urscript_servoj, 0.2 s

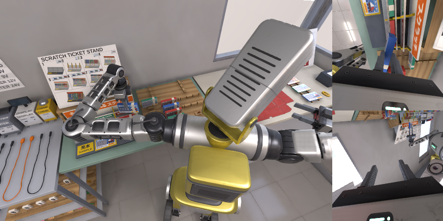R joints 12 123 -60 109 32 85 -139, 292 -356 295, 37 93 0, -93 37 -1, 60. L joints 100 105 -83 121 97 -105 -62, 265 454 222, 0 -1 -100, 98 20 0, 17. Torso joints 455. Base. Camera -286 97 852, 64 16 -75, 20 -98 -3
servoj([0.2169, 2.1467, -1.0530, 1.9073, 0.5629, 1.4898, -2.4231]) # right
rq_move(115) # right
servoj([1.7386, 1.8321, -1.4430, 2.1087, 1.6898, -1.8349, -1.0821]) # left
rq_move(215) # left
set_torso([0.455])
set_base([0.000, 0.000, 0.0000])

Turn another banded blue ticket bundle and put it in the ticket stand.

servoj([0.1931, 2.1496, -1.0450, 1.9059, 0.5723, 1.4956, -2.4373]) # right
servoj([1.7448, 1.9200, -1.4646, 2.0045, 1.6303, -1.8340, -1.2192]) # left
rq_move(255) # left
set_torso([0.456])
